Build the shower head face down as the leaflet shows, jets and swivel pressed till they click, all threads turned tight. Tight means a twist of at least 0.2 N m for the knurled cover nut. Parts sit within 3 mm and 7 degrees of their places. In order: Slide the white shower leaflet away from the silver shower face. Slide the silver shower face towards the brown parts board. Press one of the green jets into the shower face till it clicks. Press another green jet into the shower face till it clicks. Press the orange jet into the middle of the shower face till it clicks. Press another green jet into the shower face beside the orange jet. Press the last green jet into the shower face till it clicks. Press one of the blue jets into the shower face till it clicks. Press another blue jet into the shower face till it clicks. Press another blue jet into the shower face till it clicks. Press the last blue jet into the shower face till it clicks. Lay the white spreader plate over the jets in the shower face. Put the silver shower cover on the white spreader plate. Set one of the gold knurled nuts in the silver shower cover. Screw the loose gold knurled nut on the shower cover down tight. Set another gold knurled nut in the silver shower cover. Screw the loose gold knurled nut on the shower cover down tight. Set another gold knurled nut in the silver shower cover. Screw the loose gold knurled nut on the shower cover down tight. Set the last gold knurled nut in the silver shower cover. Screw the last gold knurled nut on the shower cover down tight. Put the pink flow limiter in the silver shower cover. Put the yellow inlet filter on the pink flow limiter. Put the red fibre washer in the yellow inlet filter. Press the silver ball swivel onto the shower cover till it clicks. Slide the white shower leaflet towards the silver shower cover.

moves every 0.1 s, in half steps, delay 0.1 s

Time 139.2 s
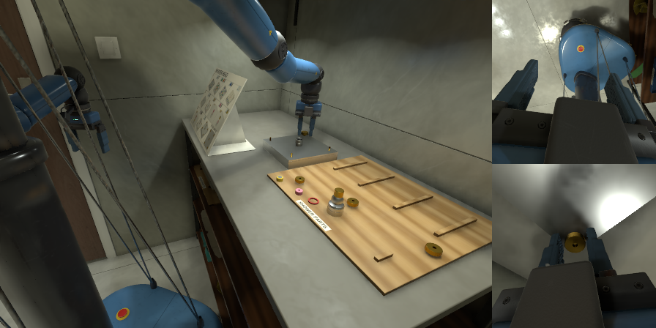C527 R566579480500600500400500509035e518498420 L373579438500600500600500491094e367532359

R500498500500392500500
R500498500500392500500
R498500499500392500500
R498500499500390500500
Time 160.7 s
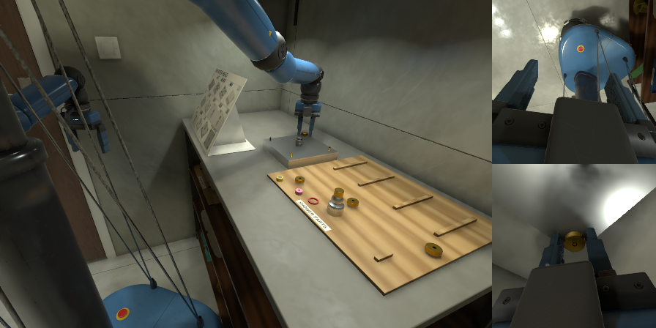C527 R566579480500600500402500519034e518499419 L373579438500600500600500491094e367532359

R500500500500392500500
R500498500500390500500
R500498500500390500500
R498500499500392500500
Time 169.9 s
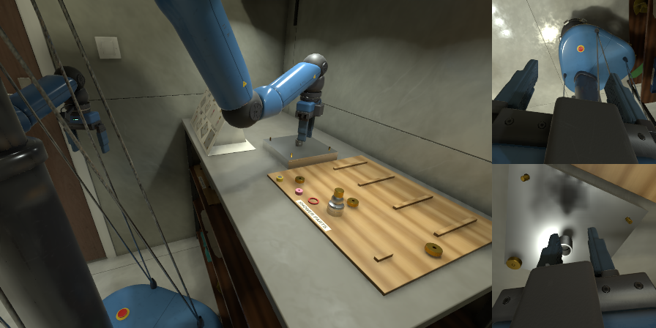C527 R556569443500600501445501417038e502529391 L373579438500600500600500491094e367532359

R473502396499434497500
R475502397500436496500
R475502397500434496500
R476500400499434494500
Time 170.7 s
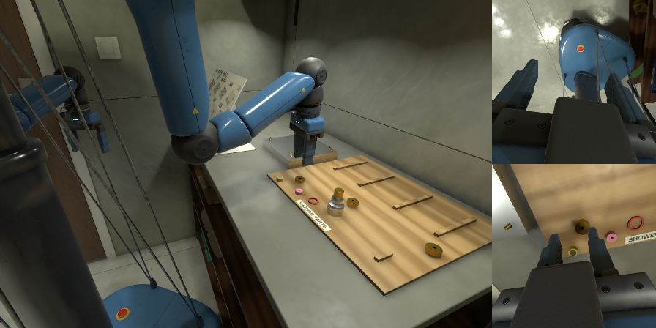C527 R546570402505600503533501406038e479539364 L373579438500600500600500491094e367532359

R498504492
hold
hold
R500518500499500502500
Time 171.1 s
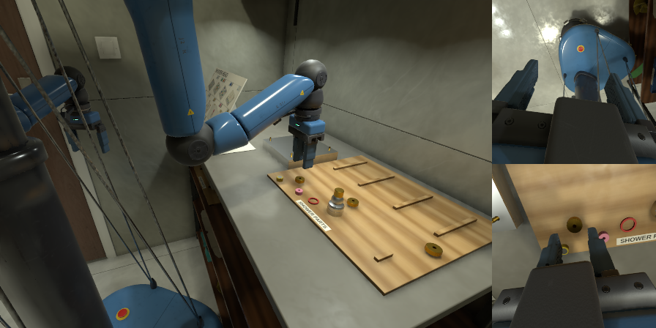C527 R545571400504600503537501407038e477540362 L373579438500600500600500491094e367532359

R498538499497500505500
R498554499496500507500
R498558499497500505500
R498546499
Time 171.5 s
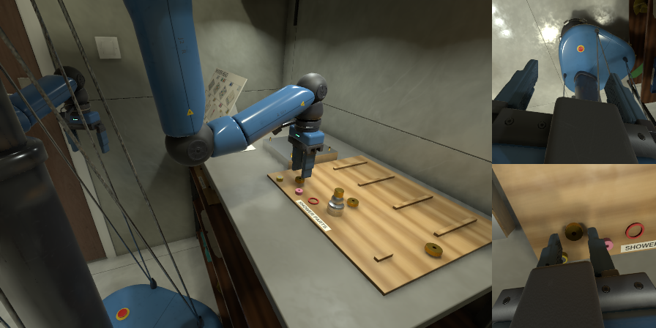C527 R545580399501600500537500407038e476540362 L373579438500600500600500491094e367532359

R500528500
R500512500500500500500
hold
hold
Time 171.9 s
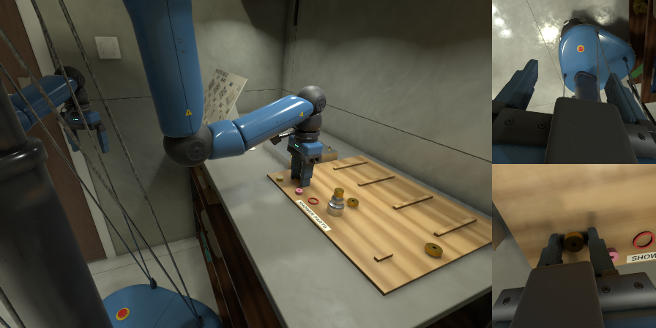C527 R545585399500600500537500407038e476540362 L373579438500600500600500491094e367532359

R500498500500500500462
hold
hold
hold
R500498500
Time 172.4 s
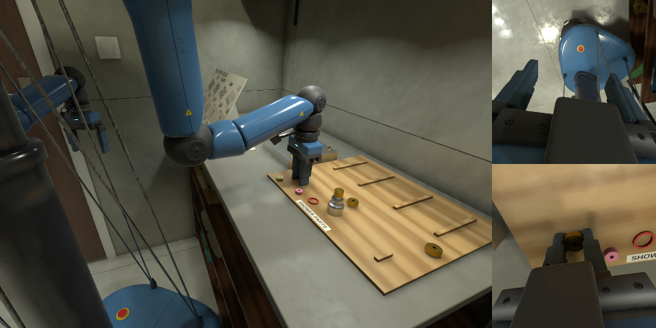C527 R545585399500600500537500407026e476540362 L373579438500600500600500491094e367532359

R500488500
R500476500
R500466500
R500458504500498500500
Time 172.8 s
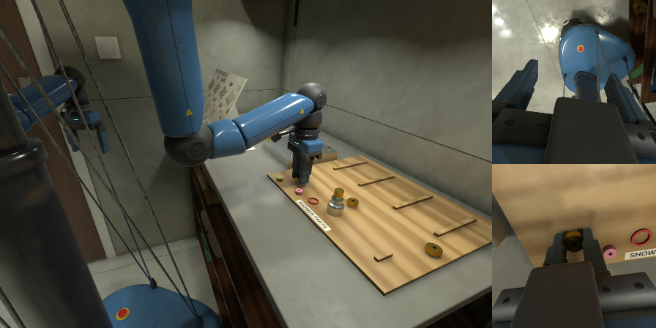C527 R545583399500600500537500407026e476540362 L373579438500600500600500491094e367532359

R500448523502482497500
R499442542505464492500
R499454554504452490500
R499474558502444494500
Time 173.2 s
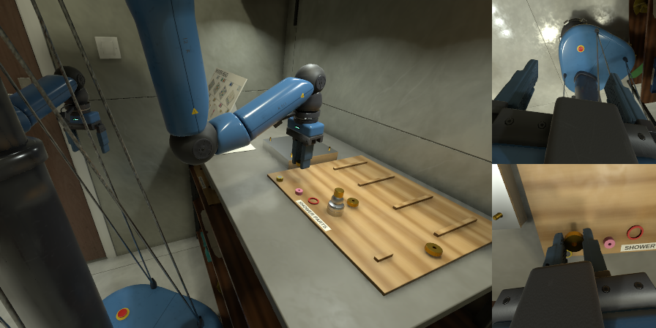C527 R545570406504600503554500416026e479539365 L373579438500600500600500491094e367532359

R499488561499442497500
R498494563498440499500
R497494564498440499500
R497494562499442497500
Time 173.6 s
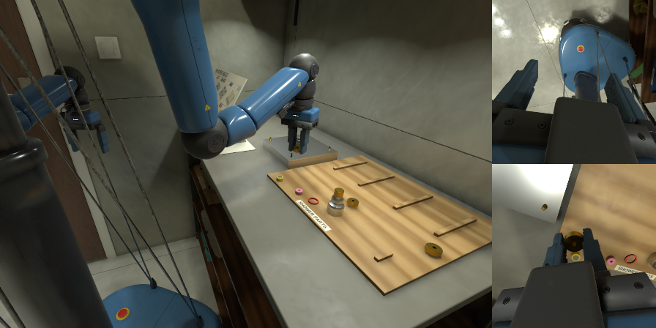C527 R545568418505600504582498443026e483538369 L373579438500600500600500491094e367532359

R496494552499452497500
R497494538500464500500
R499498521500480500500
hold
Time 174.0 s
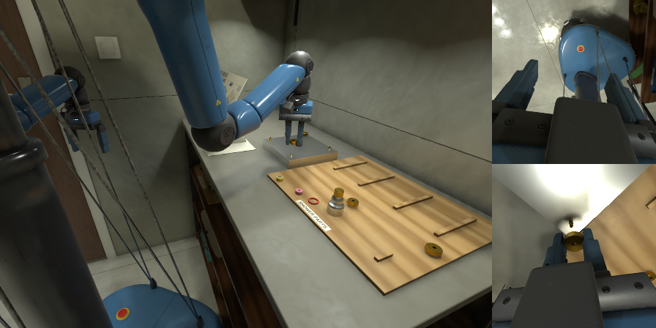C527 R544567429505600504597496477026e487537375 L373579438500600500600500491094e367532359

hold
hold
R500498500
hold
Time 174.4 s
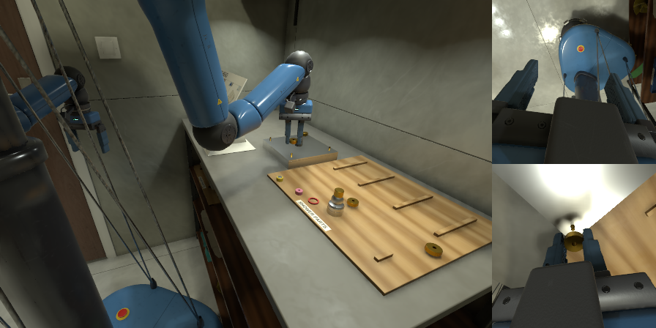C527 R544567430505600505598496480026e488537375 L373579438500600500600500491094e367532359

R500508500499500502500
R499526497494500506500
R498534496493500507500
R498532499494500506500
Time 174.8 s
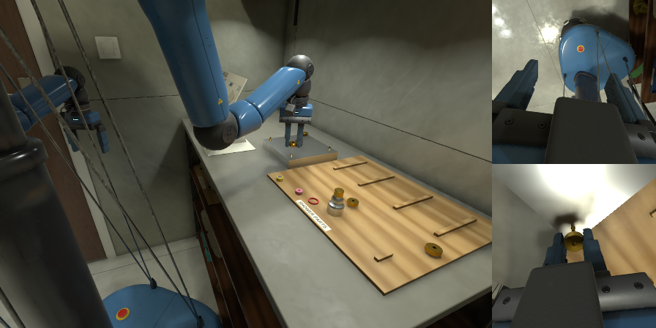C527 R544571430502600502598498480026e488537376 L373579438500600500600500491094e367532359

R498526499
R498518499
R498514499500500500500
R498514499
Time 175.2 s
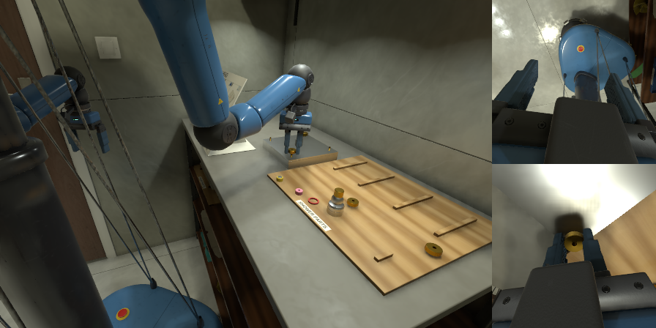C527 R544576430500600500598500480026e488537376 L373579438500600500600500491094e367532359

R500512500
hold
hold
R502500501500548500500
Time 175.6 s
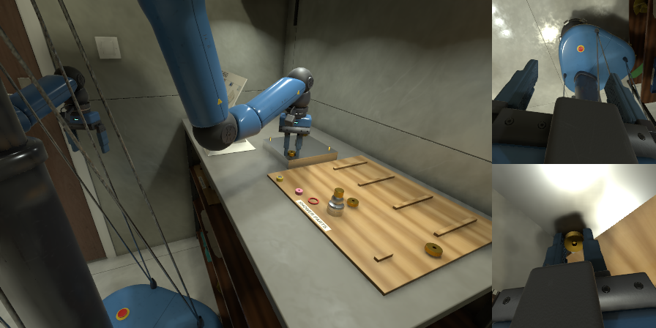C527 R543578430500600500598500480026e488537376 L373579438500600500600500491094e367532359

R502500501500598500500
R502500501500614500500
R502500501500614500500
R502500501500614500500
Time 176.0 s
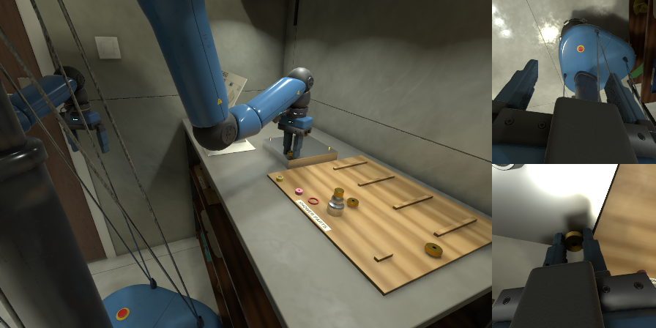C527 R543578430500600500562500422026e488537376 L373579438500600500600500491094e367532359

R502500501500614500500
R502500501500616500500
R502500501500616500500
R502500501500614500500
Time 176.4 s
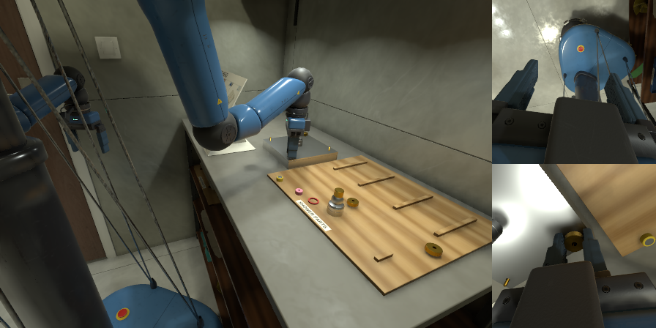C527 R543578430500600500469500405026e488537376 L373579438500600500600500491094e367532359

R502500501500614500500
R502500501500614500500
R502500501500614500500
R502500501500616500500
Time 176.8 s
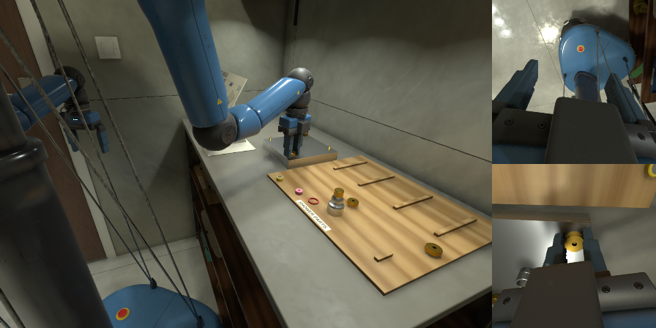C527 R543578430500600500412500453026e488537376 L373579438500600500600500491094e367532359

R500500500500616500500
R500500500500614500500
R500500500500606500510
R500500500500566500508
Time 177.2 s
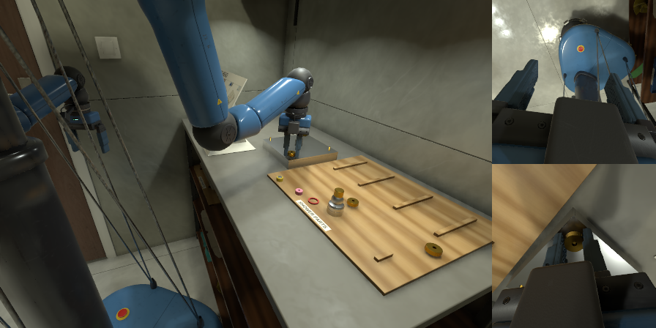C527 R543578430500600500407500537026e487537375 L373579438500600500600500491094e367532359

R502500501500524500500
hold
R500500500500492500500
R498502499500452500500
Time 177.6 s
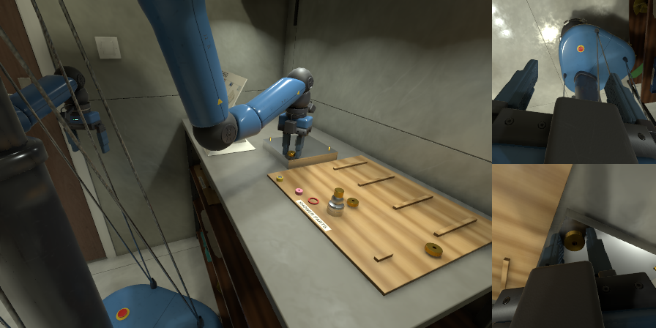C527 R544578430500600500416500555034e488537376 L373579438500600500600500491094e367532359

R498502499500412500500
R500502500500394500500
R500500500500392500500
R500500500500392500500
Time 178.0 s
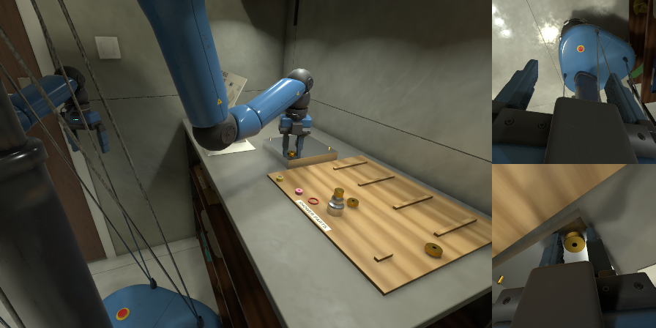C527 R544579430500600500400500492034e487537375 L373579438500600500600500491094e367532359

R500500500500392500500
R500500500500390500500
R501498498500392500500
R501498498500392500500
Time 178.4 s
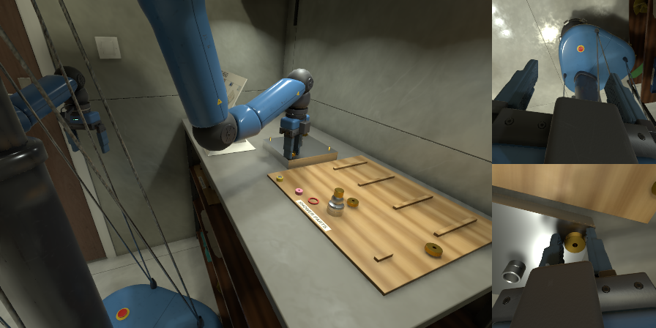C527 R544578430500600500447500415034e487537375 L373579438500600500600500491094e367532359

R500500500500390500500
R500500500500392500500
R500500500500392500500
R500500500500392500500
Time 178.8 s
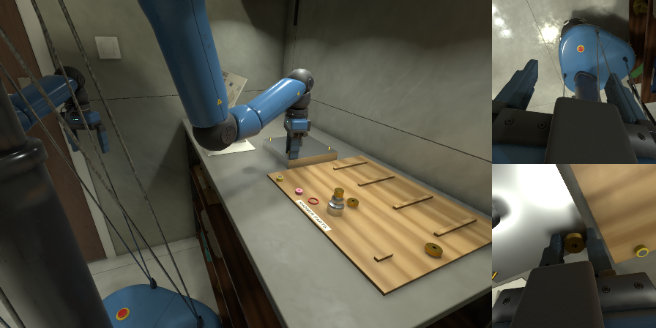C527 R544578430500600500528500404034e488537375 L373579438500600500600500491094e367532359

R500500500498392499500
R500498500498390499500
R498498499500390500500
R500500500500392500500
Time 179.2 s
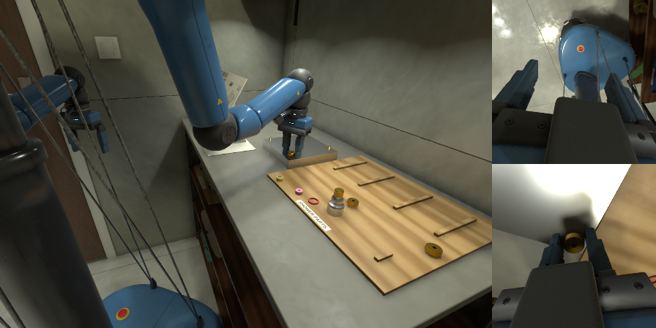C527 R544578430500600500585500447034e488537376 L373579438500600500600500491094e367532359

R500500500500392500500
R500500500500392500500
R500500500500392500500
R500500500500392500500
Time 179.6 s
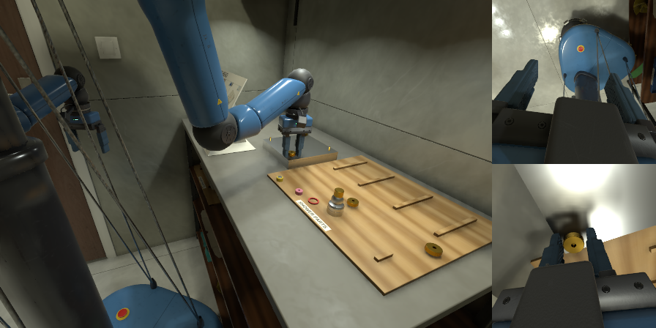C527 R544579430500600500593500537034e488537375 L373579438500600500600500491094e367532359

R500498500500392500500
R500498500500390500500
R500500500500390500500
R498500499500392500500
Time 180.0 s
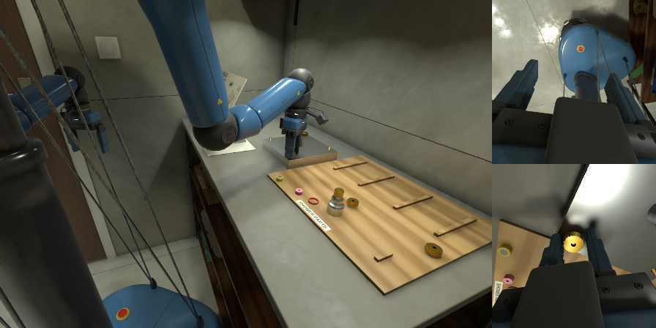C527 R544578430500600500535500594034e488537376 L373579438500600500600500491094e367532359

R498500499500392500500
R500500500500392500500
R500500500500400500500
R500500500500438500500
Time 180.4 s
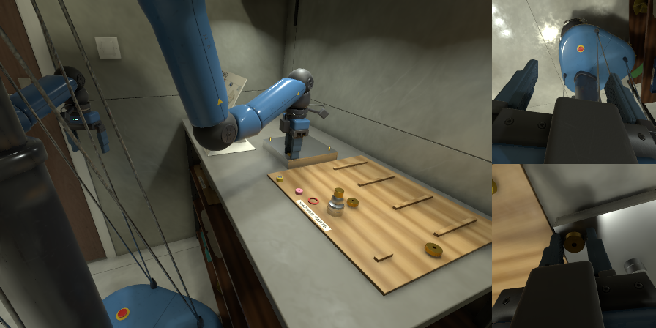C527 R544578430500600500464500593034e488537376 L373579438500600500600500491094e367532359

R500500500500478500500
hold
hold
R500498500500500500466
hold
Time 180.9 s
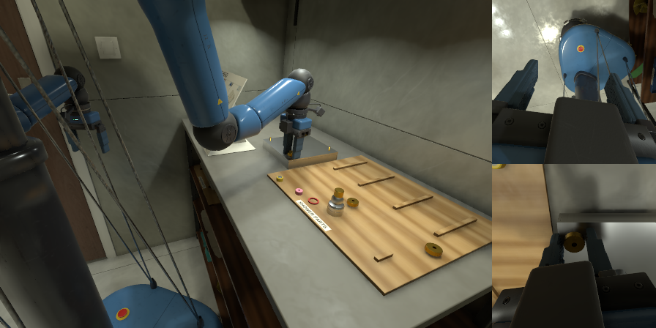C527 R544579430500600500448500585034e488537376 L373579438500600500600500491094e367532359

hold
hold
hold
hold
R500500500500508500500
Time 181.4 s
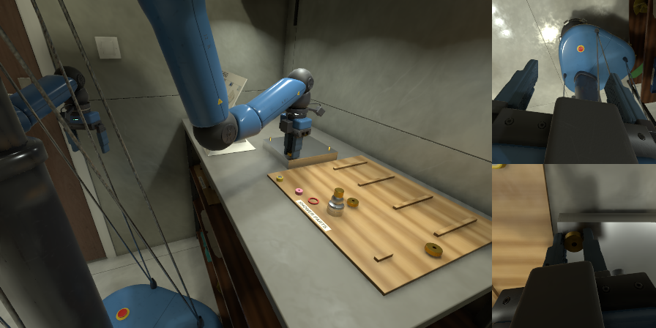C527 R544578430500600500447500585026e488537376 L373579438500600500600500491094e367532359

R500500500500548500500
R500500500500588500500
R500500500500604500500
R500500500500608500500
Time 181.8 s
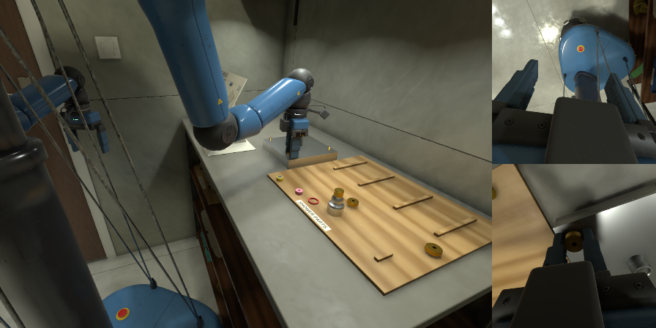C527 R544578430500600500501500600026e488537376 L373579438500600500600500491094e367532359

R500500500500610500500
R500500500500608500500
R500500500500608500500
R499500502500610500500
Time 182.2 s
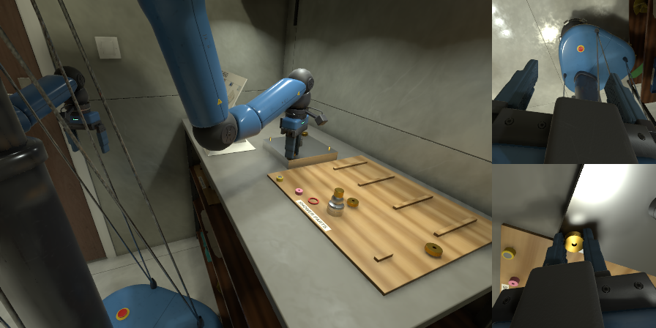C527 R544578430500600500567500574026e488537375 L373579438500600500600500491094e367532359

R499500502500610500500
R501500503500608500500
R501500503500608500500
R502500501500608500500
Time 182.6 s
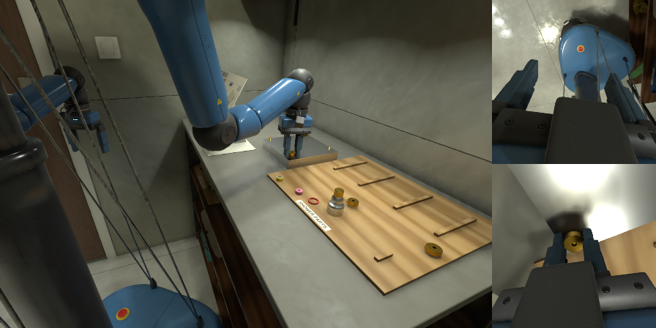C527 R543578430500600500600500500026e487537375 L373579438500600500600500491094e367532359

R502500501500608500500
R502500501500610500500
R502500501500610500500
R502500501500608500500
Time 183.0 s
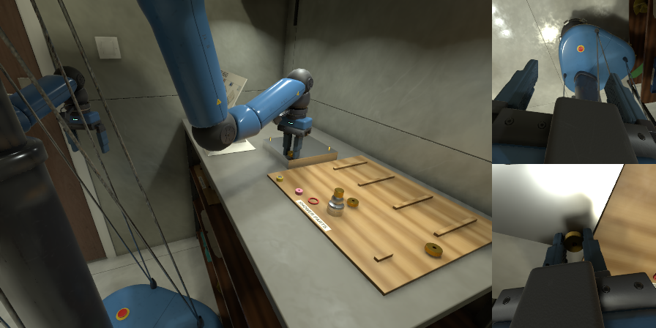C527 R543578430500600500559500419026e487537375 L373579438500600500600500491094e367532359

R502500501500608500500
R503500502500610500500
R502500501500610500500
R503498499500608500500
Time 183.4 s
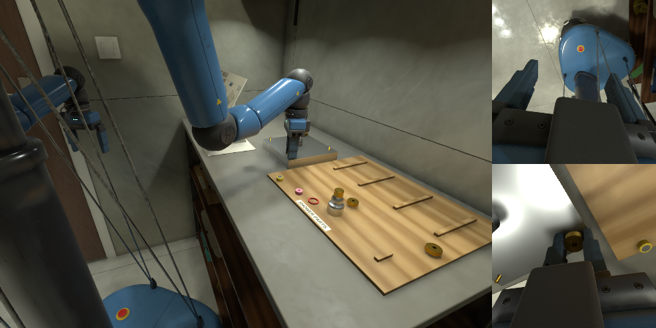C527 R543579430500600500490500401026e487537375 L373579438500600500600500491094e367532359

R503498499500608500500
R503498499500608500500
R503498499500610500500
R503498499500610500500
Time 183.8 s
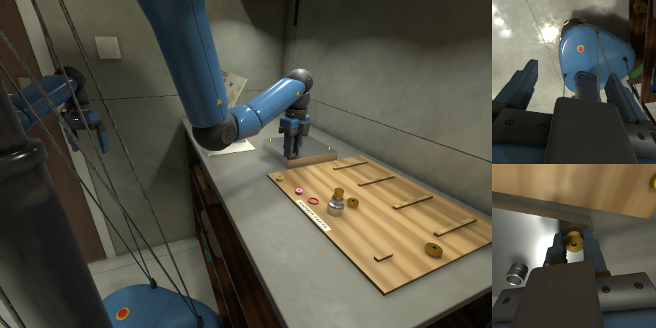C527 R543579430500600500414500449026e487537375 L373579438500600500600500491094e367532359

R503498499500608500500
R501498498500608500500
R501498498500610500500
R501498498500602500510
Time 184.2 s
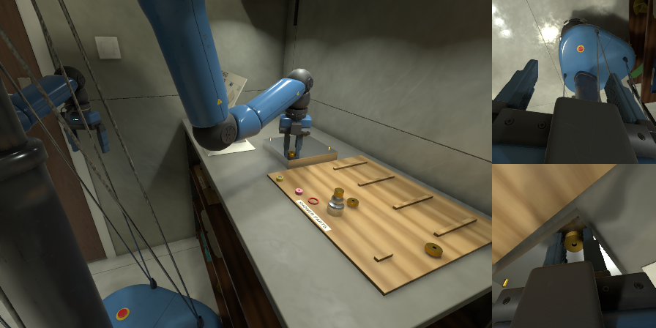C527 R543579430500600500402500520026e487537375 L373579438500600500600500491094e367532359

R501498498500562500508
R501498498500520500500
hold
R501498498500500500500
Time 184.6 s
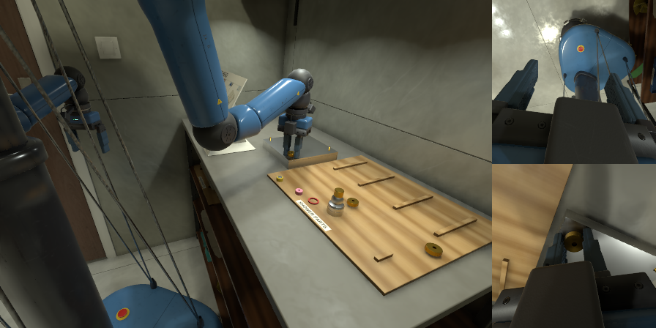C527 R544579430500600500416500555033e488537375 L373579438500600500600500491094e367532359

hold
R500500500500492500500
R499500502500454500500
R497500501500412500500
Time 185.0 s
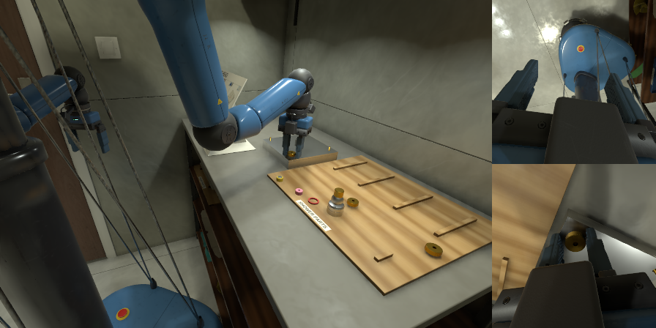C527 R544578430500600500413500549034e488537375 L373579438500600500600500491094e367532359

R498500499500394500500
R500500500500392500500
R500500500500392500500
R500500500500392500500
